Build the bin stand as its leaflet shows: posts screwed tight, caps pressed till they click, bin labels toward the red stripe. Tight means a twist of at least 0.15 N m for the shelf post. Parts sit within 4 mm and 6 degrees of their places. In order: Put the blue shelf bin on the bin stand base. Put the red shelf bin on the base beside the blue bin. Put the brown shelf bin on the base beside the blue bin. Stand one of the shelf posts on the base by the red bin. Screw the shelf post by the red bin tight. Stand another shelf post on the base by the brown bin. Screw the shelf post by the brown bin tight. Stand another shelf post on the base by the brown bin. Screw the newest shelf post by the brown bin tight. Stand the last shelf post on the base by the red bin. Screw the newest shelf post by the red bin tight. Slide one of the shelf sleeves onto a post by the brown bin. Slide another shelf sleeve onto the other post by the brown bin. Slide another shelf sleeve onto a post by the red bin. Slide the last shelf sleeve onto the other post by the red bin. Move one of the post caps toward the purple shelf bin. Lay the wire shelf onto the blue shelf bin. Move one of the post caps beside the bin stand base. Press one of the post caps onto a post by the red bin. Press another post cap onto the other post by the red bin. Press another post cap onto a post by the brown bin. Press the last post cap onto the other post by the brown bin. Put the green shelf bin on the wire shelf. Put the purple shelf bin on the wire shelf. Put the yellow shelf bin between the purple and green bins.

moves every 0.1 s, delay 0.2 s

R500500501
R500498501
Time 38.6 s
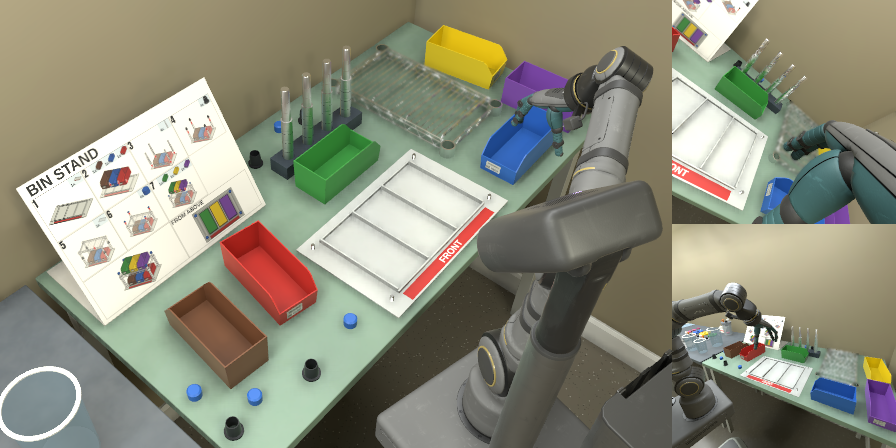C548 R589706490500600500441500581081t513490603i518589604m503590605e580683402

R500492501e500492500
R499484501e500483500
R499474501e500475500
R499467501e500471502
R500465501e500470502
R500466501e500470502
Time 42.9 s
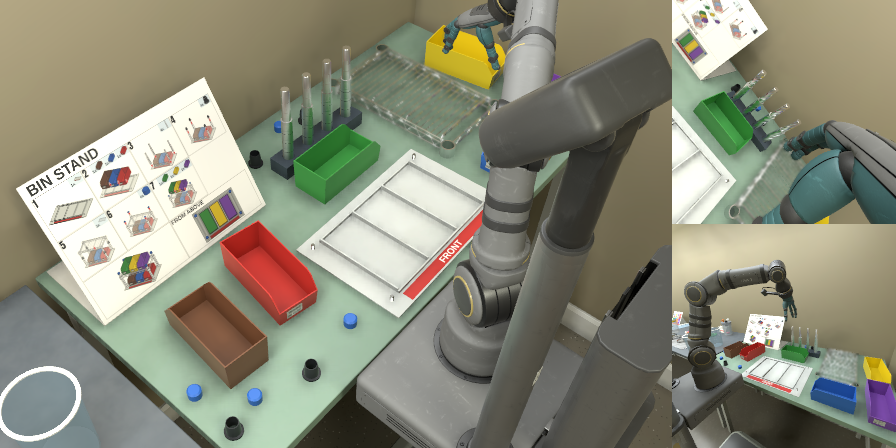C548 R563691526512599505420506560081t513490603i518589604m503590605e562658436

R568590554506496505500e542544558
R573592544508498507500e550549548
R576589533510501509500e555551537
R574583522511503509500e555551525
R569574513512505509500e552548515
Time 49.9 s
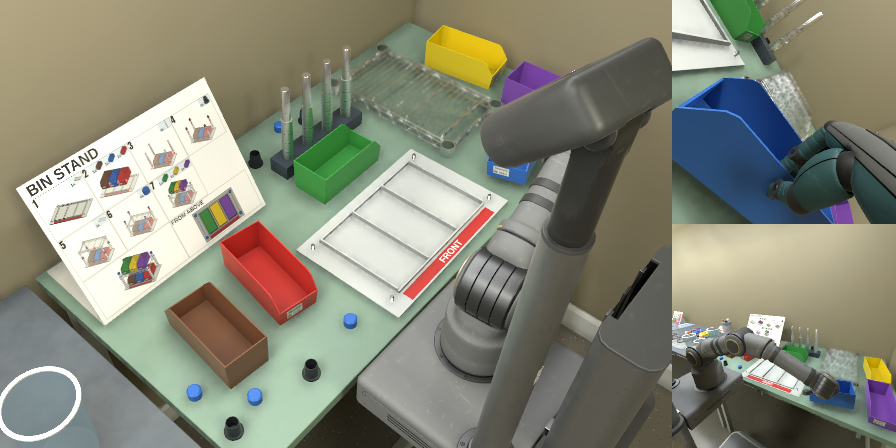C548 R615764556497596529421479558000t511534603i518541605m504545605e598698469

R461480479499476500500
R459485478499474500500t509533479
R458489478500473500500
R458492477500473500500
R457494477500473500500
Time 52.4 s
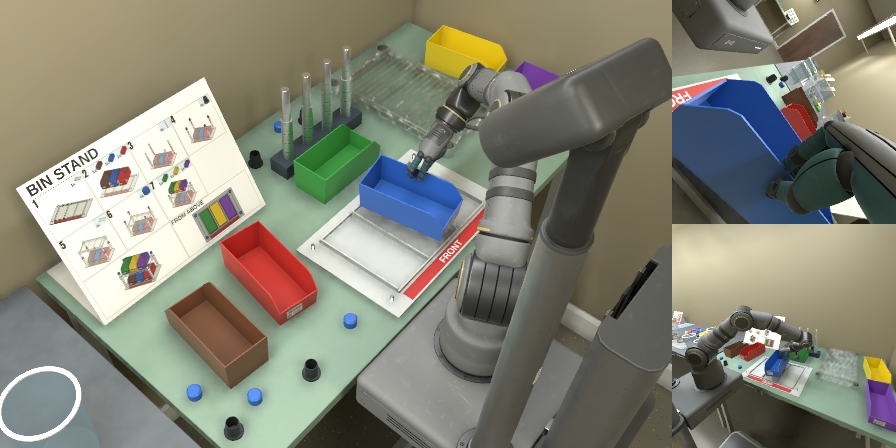C548 R544758517471596497440480423000t512534604i518541605m503544605e573683471

hold
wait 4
R501500500
hold
hold
hold
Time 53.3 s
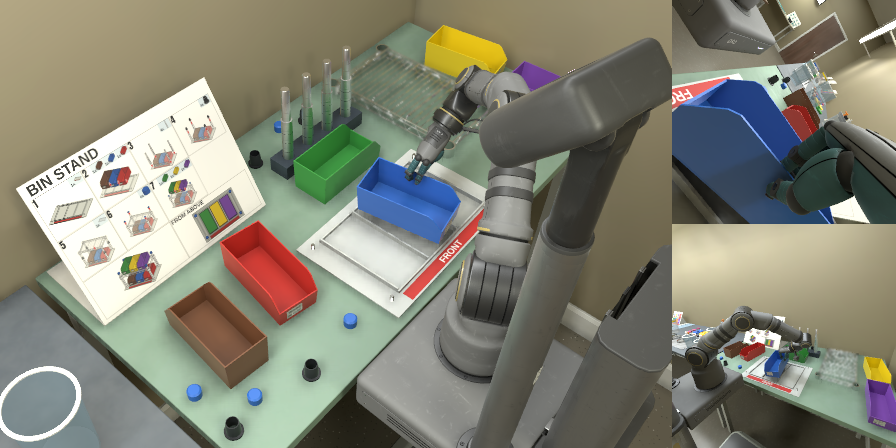C548 R543758517471596497441480422000t512534604i518541605m503544605e573683471

R500500500499502501500
R501501500497504502500
R501502499495508503500
R501504499494511504500
R501510499494511504500
R501515500495510503500
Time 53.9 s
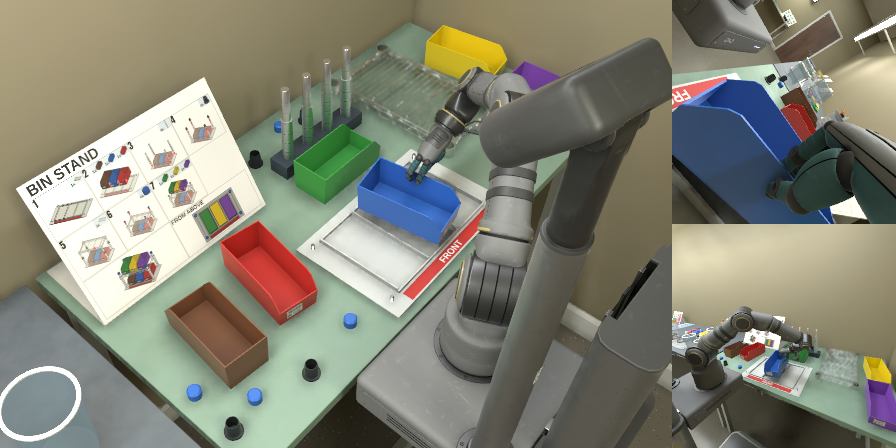C548 R543759517470595496439477425000t512534604i518541605m503544605e574683471

R501519500t510533479m502485490
R500519500498504501500
R500516499
R500511500
R500506500
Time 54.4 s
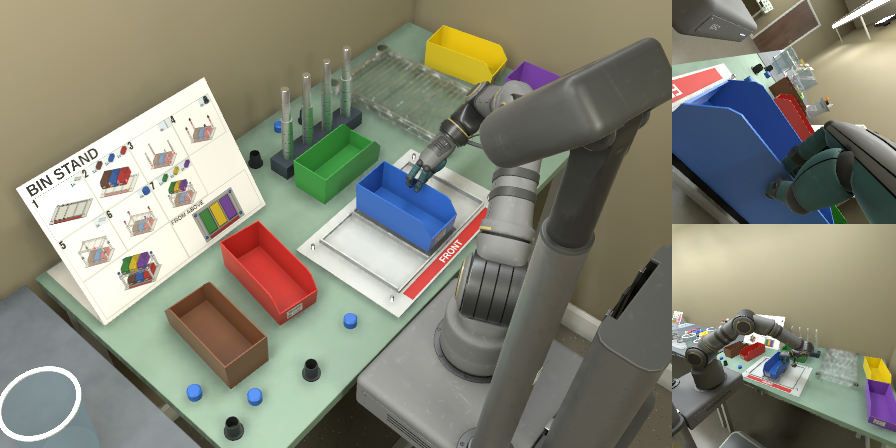C548 R544764516466594494431470434000t512534604i518542605m503544605e576686473

hold
hold
hold
R499501500t505518492i498488494m501492496
Rt500499500i500499500m500499500
Ri500501500m500501500
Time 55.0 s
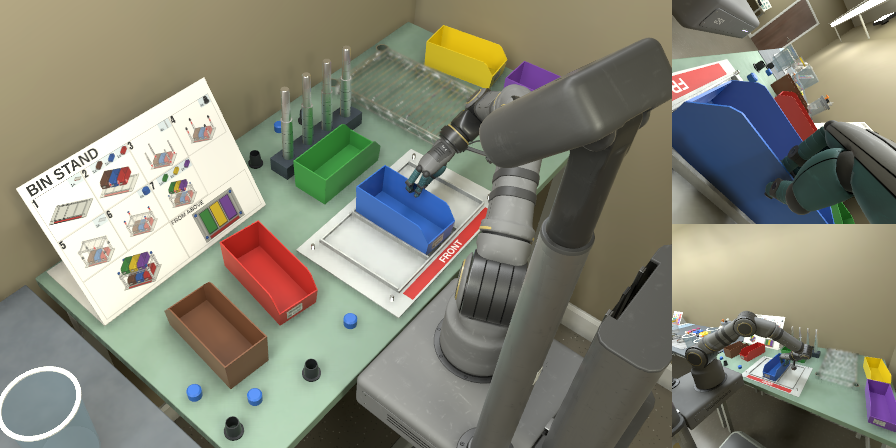C548 R544767516465594494431470434000t512534604i518542605m503544605e577688474

R500500500t499499500i497502500m499502500
Rt500499500i499502500m500502500
R500498500t500498500i500502500m500502500
Rt501492500i500511499m500508499
Ri499510499
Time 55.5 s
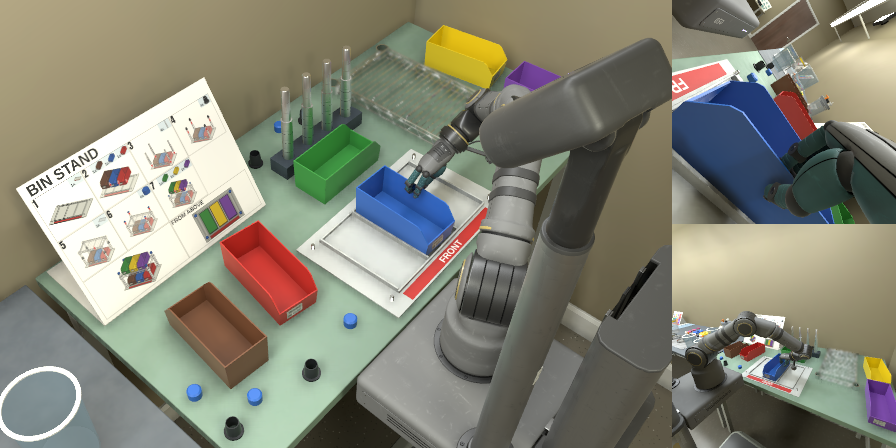C548 R544767516465594494431470434002t512531604i519545606m503547606e576688474

Rt500495501i499508500m500505500
Ri499503500
hold
hold
R499491501
R498480501
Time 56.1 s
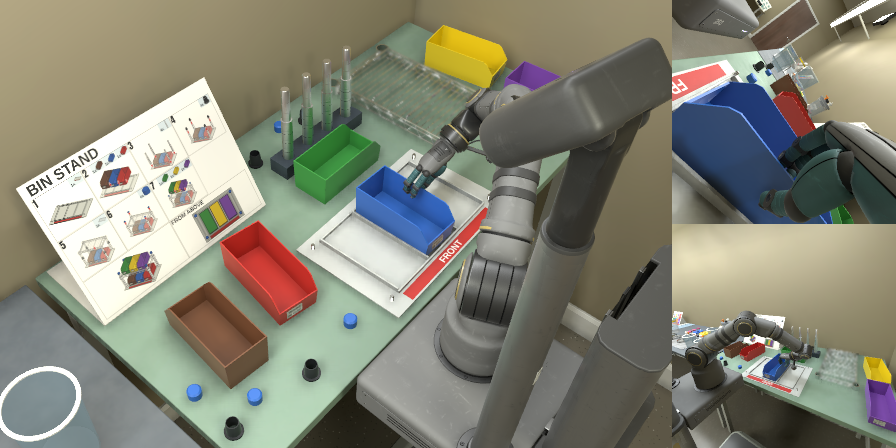C548 R544767516465594494431470434017t512525605i518554605m503554605e577688473

R498464501
R497451500
R493437498500503499500
R487429495501506498500
R477426491501511496500
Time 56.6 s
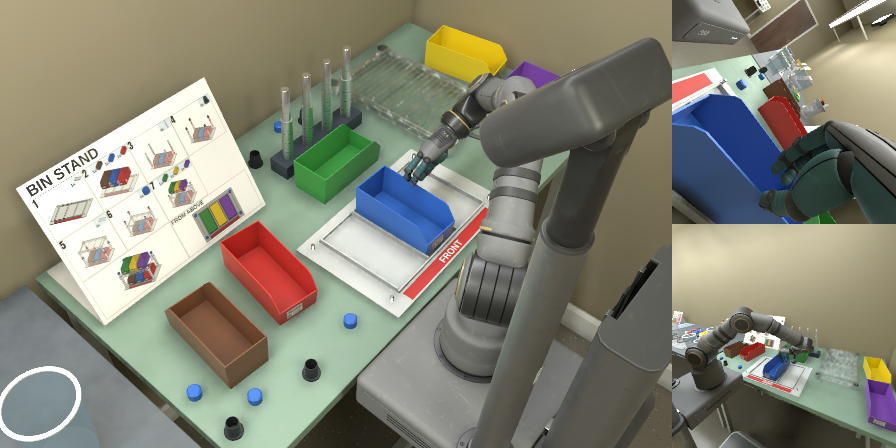C548 R543756516465594494431470434017t512525605i518554605m504553605e576683471

R466428487501516495500
R454435483501522493500
R444444480501527492500
R435455477500532490500
R429466474500535490500
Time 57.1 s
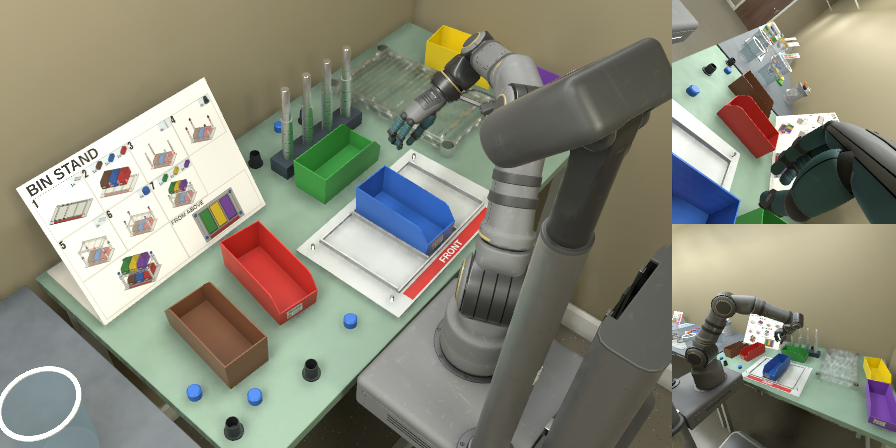C548 R532729513471596502418476448017t512525605i518554605m504553605e571668456

R425476473499538489500
R423484472498539489500
R422491473496540489500
R421498473495540489500
R421505474494540490500
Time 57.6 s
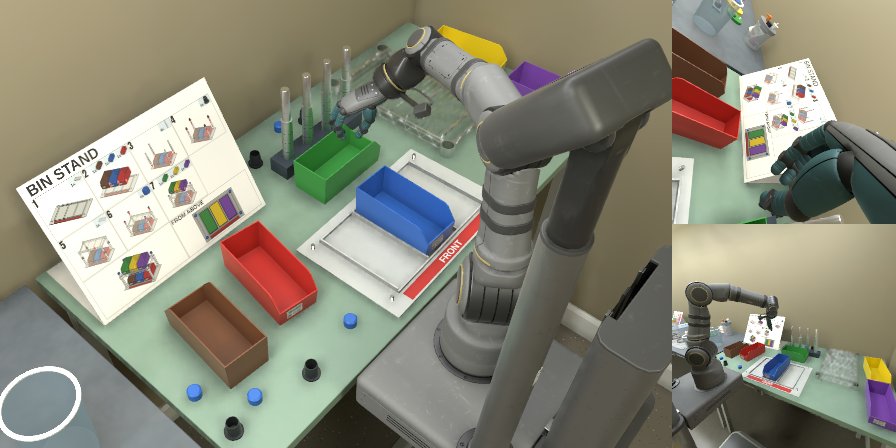C548 R505717503490599510401491493017t512525605i518554605m504553605e560657433

R421512475494539491500
R422520476494538493500
R425529478494536494500
R432541480494533496500
R441552483494529496500
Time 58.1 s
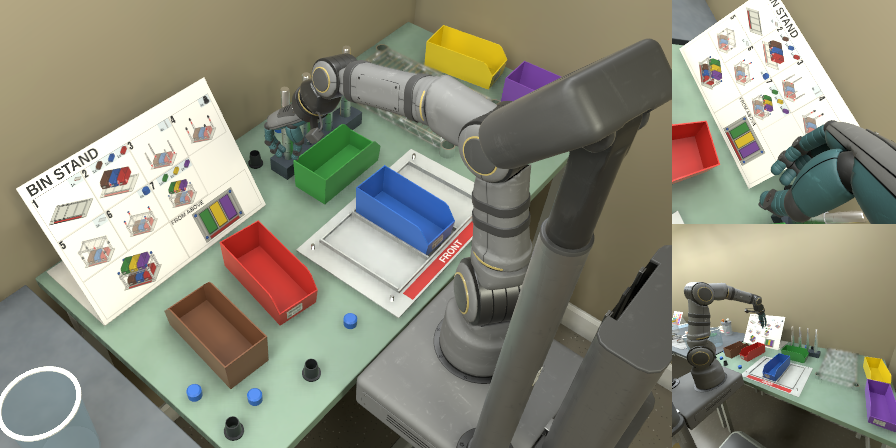C548 R476721493508600501411507544017t512525605i518554605m504553605e555657430

R454560487495523497500
R467563491497517498500
R479561495498511499500
R488554497
R494544499499503500500
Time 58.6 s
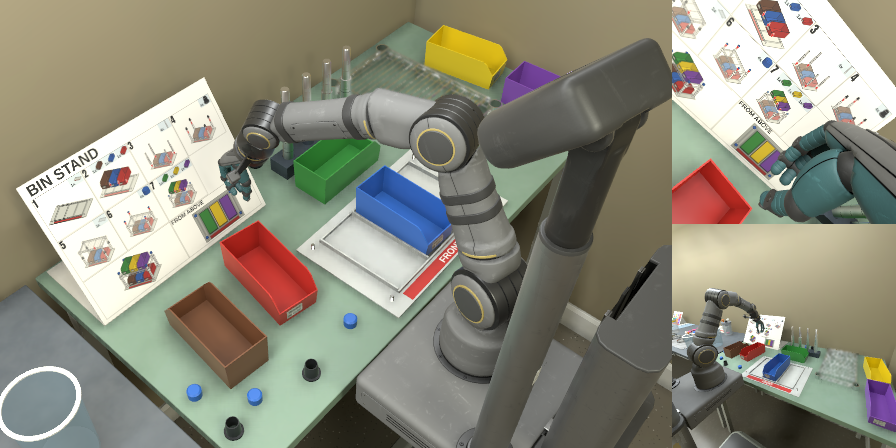C548 R457741486511599489431515571017t512525605i518554605m504553605e540664442

R498534500500502500500
R500522500
hold
hold
hold
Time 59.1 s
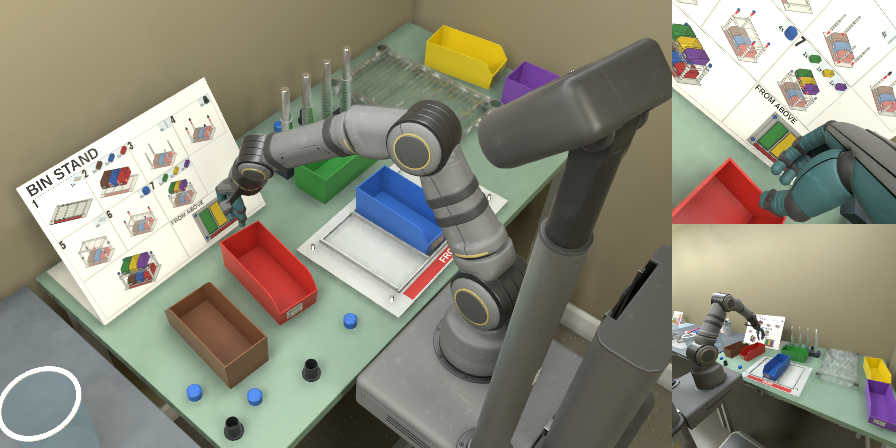C548 R454756485511599488434516574017t512525605i518554605m504553605e533669446

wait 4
R501499501
hold
hold
hold
R501509502
R501518503
R501525503
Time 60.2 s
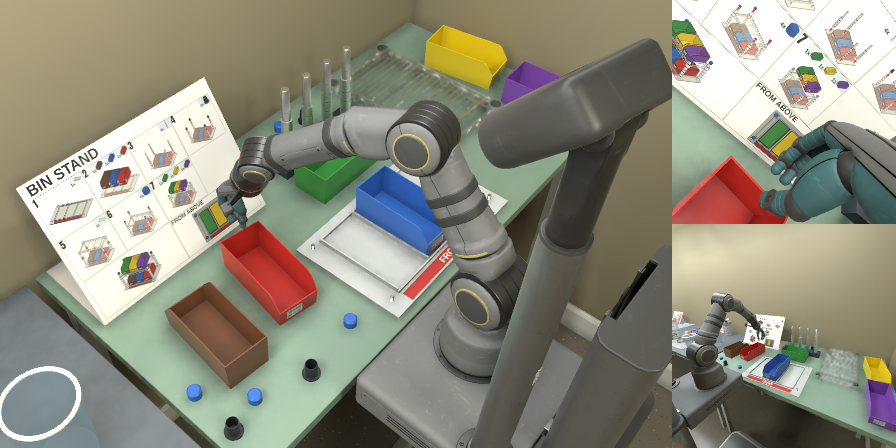C548 R454757485511599488434516574017t512525605i518554605m504553605e532669446

R500526502
R500523501
R500520500
R500515500
R500511500
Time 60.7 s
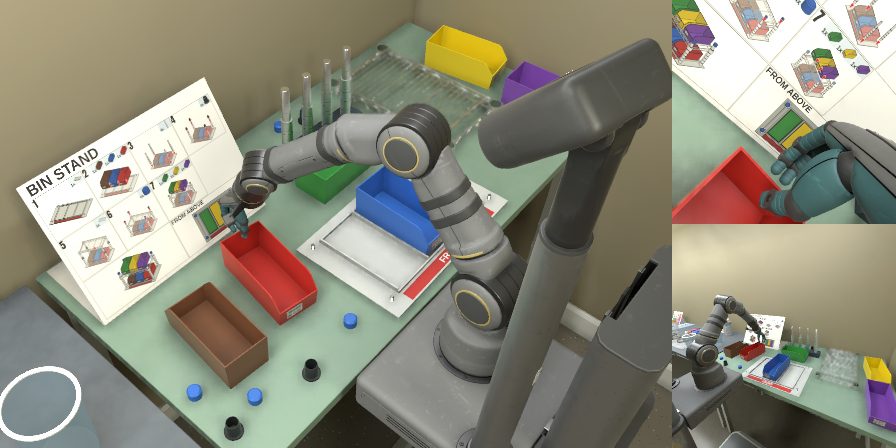C548 R455765486511599488434516574017t512525605i518554605m504553605e529672447

hold
hold
hold
hold
Rt500505499i500498500m500497500
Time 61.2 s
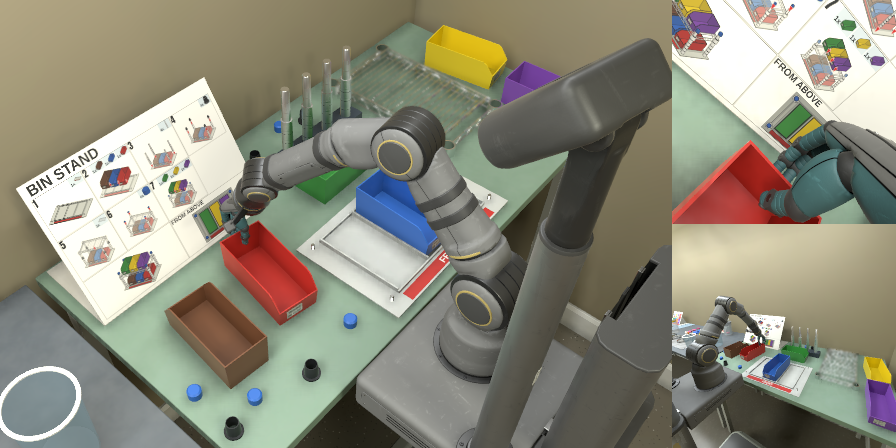C548 R454769486511599488434516574017t512525605i518554605m504553605e527673448

Rt500507499i500496500m500495500
Rm500495500
Rt500505500i500496500m500495500
Rt500503500i500496500m500495500
Rt500503500i500496500m500495500
Rt500504500i500495500m500495500
Rt500499500i500495500m500499499
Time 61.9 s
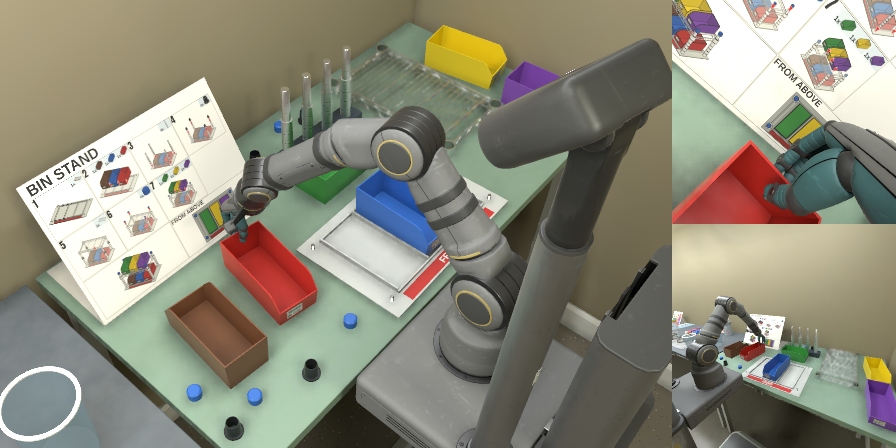C548 R454769486511599488434516574004t512532604i518549605m504547605e527673447

Ri500495500m500500499
Rt501508497i500496498m500496498
Rt503524490i499488494m501491496
Rt505535480i498481488m501487494
R501498501t506536478i498479487m501487493
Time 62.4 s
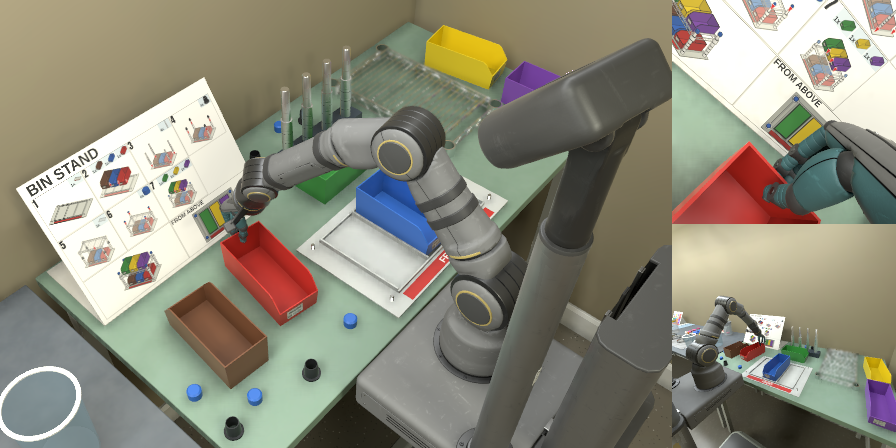C548 R454769486511599488434516574000t512531605i518544606m503545605e527673448

R501493501t505535478
R501485501i498480488
R502473502
R505463504
R516454511499499499500
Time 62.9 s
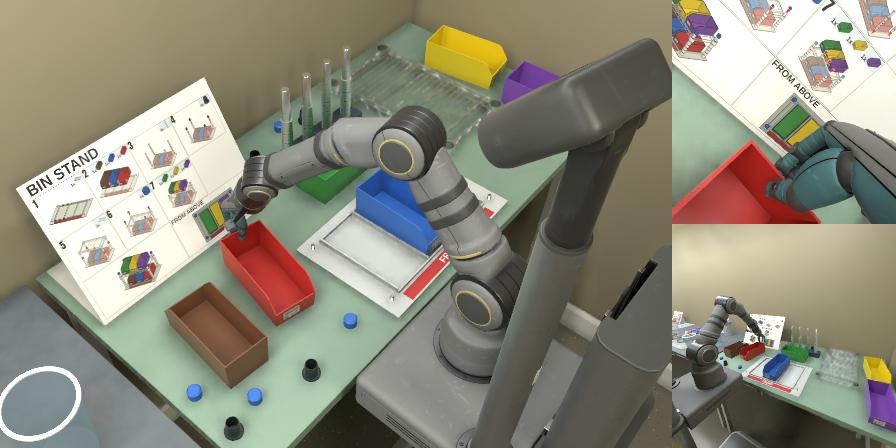C548 R455767486511599489434516574000t513534604i517543604m503543605e528673447

R528450520499498499500
R541454529499497499500
R550460535499496500500
R556469539499496500500
R559476541500496500500
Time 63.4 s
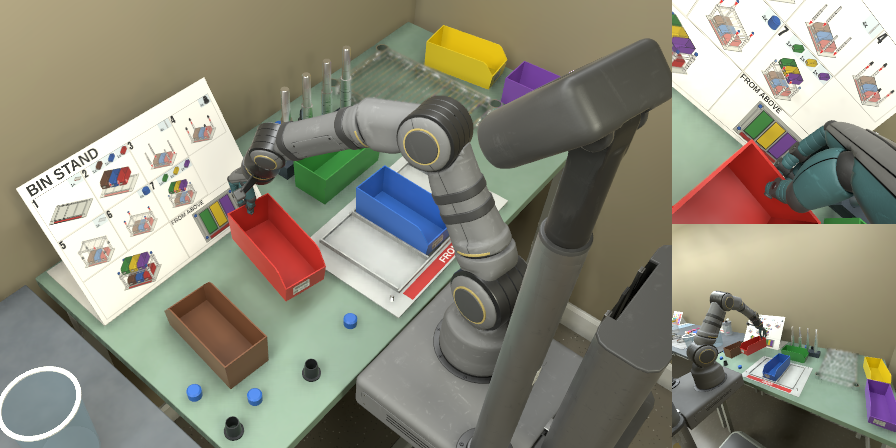C548 R461751491511599488433516573000t513534604i517543604m503543605e538666446

R561482542500496499500
R562486543500496499500
R563489543500496499500e529498507
R563491543499496500500e528501510
R563493543500496500500
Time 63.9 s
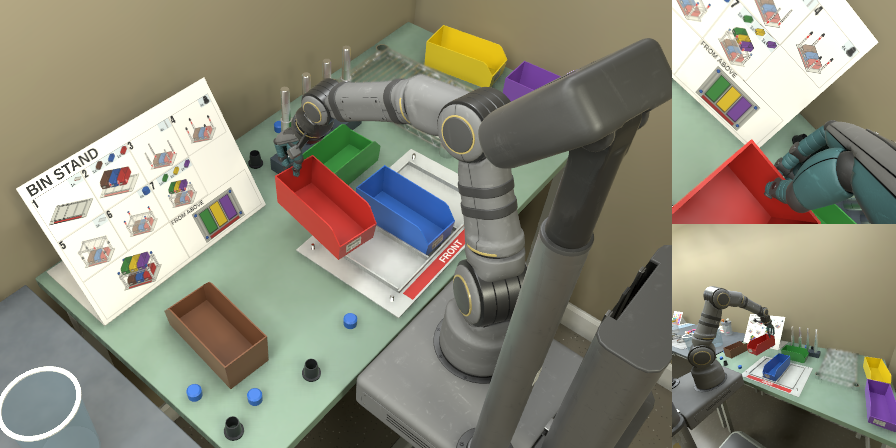C548 R484742506512599489429516569000t513534604i517543604m503543605e551662445

R563495543500496500500
R563497543500495499500
R563498544500496499500
R561500543499496499500
R559502541500496500500t504535478m502487492
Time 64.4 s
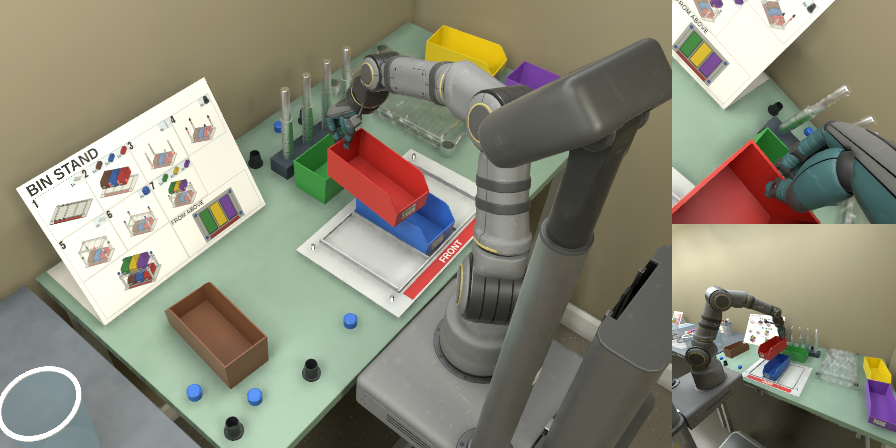C548 R508739523512599490426516565000t513534604i517543604m503543605e561663449

R552506536500496500500
R545511530500497500500
R532515522
R521517515
R511513508
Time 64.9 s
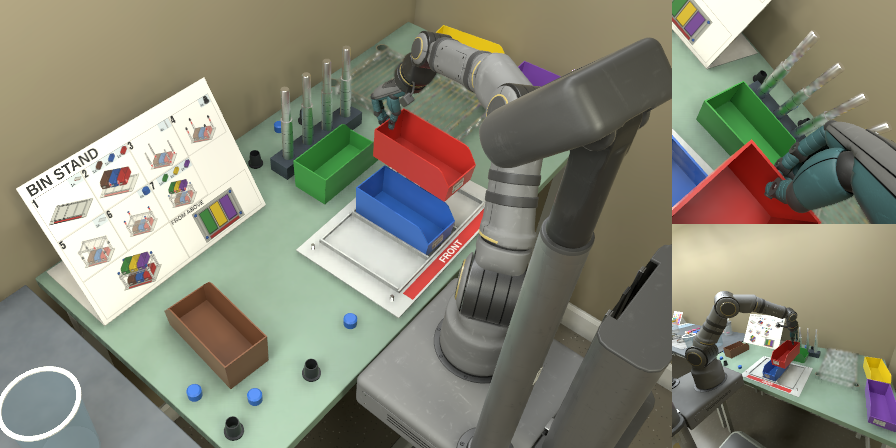C548 R530740538513599490422516561000t512534604i517543604m503543605e570669458

hold
hold
hold
R500500500
hold
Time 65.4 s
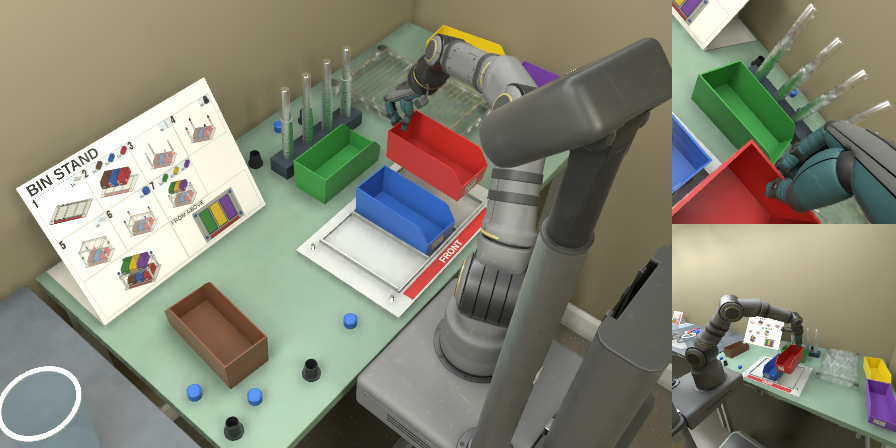C548 R536745542513599490422516560000t512534604i517543604m503543605e572672461

hold
hold
hold
R499500499
hold
hold
R499499500
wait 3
R500505500499497499500
R499512500498495498500
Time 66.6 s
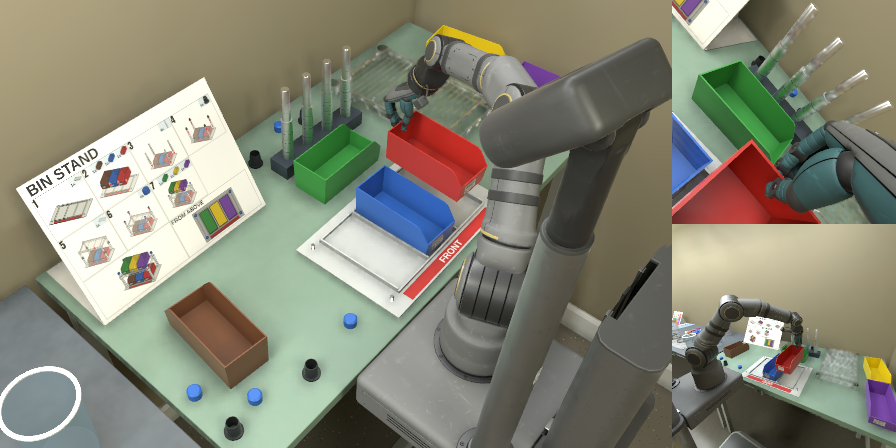C548 R535745542513599490422516560000t512534604i517543604m503543605e572672461

R499524500
R499533500i498481489m502486491
R500540500
R500541500
R500537500
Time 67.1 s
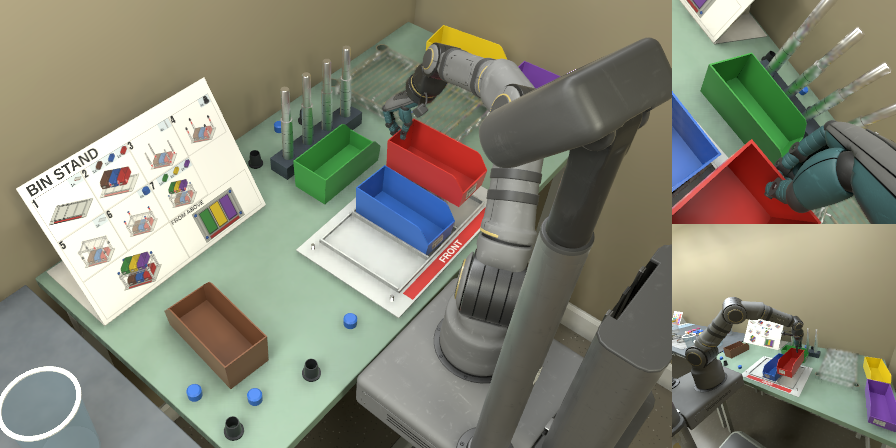C548 R535753542515598489420518557000t512534604i518543604m503542605e572674464

R500531500
R500523500
R500516500
R500509500
hold
